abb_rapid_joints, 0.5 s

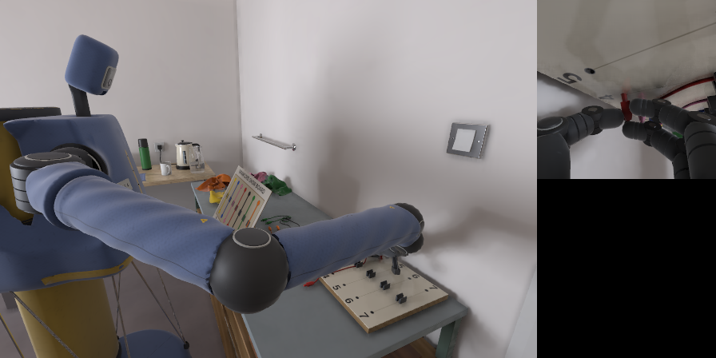R joints 83 39 -89 70 -45 28 -33, 1022 -153 43, 22 74 -64, -95 30 1, 2, tips 0 -15 158, 15 13 161, -15 6 158. Torso joints 561. Base. Camera 519 -889 566, 13 95 -29, 99 -14 -1
MoveAbsJ [83.0,39.2,-88.9,69.6,-45.1,28.3,-33.0], vmax, fine, tool0;
g_MoveTo 1.7;
Set_thumb [0.0,-14.9,158.0];
Set_index [15.2,12.7,160.6];
Set_middle [-15.2,5.8,158.5];
Set_torso [560.9];
Set_base [0.0,0.0,0.0];

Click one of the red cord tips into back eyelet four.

MoveAbsJ [83.8,39.6,-89.7,70.2,-46.2,26.4,-32.9], vmax, fine, tool0;
g_MoveTo 0.0;
Set_thumb [0.0,-14.1,157.2];
Set_index [15.2,9.9,159.0];
Set_middle [-15.2,5.6,159.0];
Set_base [-0.1,-0.1,0.0];
